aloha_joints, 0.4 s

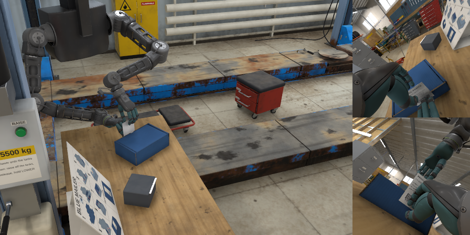R joints 14 23 -74 89 -78 -64 110, 469 -17 866, 79 7 -61, 61 4 79, 14, tips 15 32 125, 21 61 125, 4 62 125, -12 62 121. L joints 68 17 -95 101 30 -89 96, 493 -21 972, 0 4 -100, -99 -15 0, 26, tips 15 -26 124, 21 -67 125, 4 -67 125, -13 -67 122. Torso joints 468. Base. Camera 1798 -810 1879, -65 56 -51, 65 76 1
[1.184, 0.302, -1.650, 1.763, 0.523, -1.557, 1.682, 0.27, 0.015, -0.026, 0.124, 0.021, -0.067, 0.125, 0.004, -0.067, 0.125, -0.013, -0.067, 0.122, 0.236, 0.396, -1.292, 1.549, -1.363, -1.123, 1.928, 0.15, 0.015, 0.032, 0.125, 0.021, 0.061, 0.125, 0.004, 0.062, 0.125, -0.012, 0.062, 0.121, 0.468, 0.000, 0.000, 0.000]

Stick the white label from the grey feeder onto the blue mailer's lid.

[1.184, 0.303, -1.650, 1.763, 0.523, -1.557, 1.682, 0.19, 0.015, -0.030, 0.124, 0.021, -0.061, 0.125, 0.004, -0.061, 0.125, -0.013, -0.058, 0.122, 0.237, 0.396, -1.292, 1.549, -1.363, -1.122, 1.928, 0.15, 0.015, 0.032, 0.124, 0.021, 0.062, 0.125, 0.004, 0.061, 0.125, -0.012, 0.062, 0.121, 0.468, 0.000, 0.000, 0.000]
